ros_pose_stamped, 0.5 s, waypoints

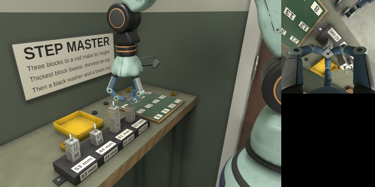R 376 36 93, -2 -2 -100, -27 96 -1, 26, tips 0 -22 132, 18 10 132, -18 10 132. Base. Camera 12 482 354, 54 -75 -38, -82 -58 -1
pose: {position: {x: 0.3764, y: 0.0358, z: 0.0928}, orientation: {x: 0.136, y: -0.991, z: 0.007, w: 0.010}}
gripper: {position: 0.0258}
thumb: {thumb_x: 0.0000, thumb_y: -0.0222, thumb_z: 0.1320}
index: {index_x: 0.0179, index_y: 0.0098, index_z: 0.1319}
middle: {middle_x: -0.0178, middle_y: 0.0095, middle_z: 0.1318}
base: {forward: 0.0000, left: 0.0000, turn_left: 0.000}

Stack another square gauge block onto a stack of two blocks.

pose: {position: {x: 0.3771, y: 0.0359, z: 0.0704}, orientation: {x: 0.136, y: -0.991, z: 0.007, w: 0.009}}
gripper: {position: 0.0226}
thumb: {thumb_x: 0.0000, thumb_y: -0.0212, thumb_z: 0.1311}
index: {index_x: 0.0169, index_y: 0.0088, index_z: 0.1319}
middle: {middle_x: -0.0168, middle_y: 0.0086, middle_z: 0.1318}
base: {forward: -0.0001, left: 0.0002, turn_left: 0.000}
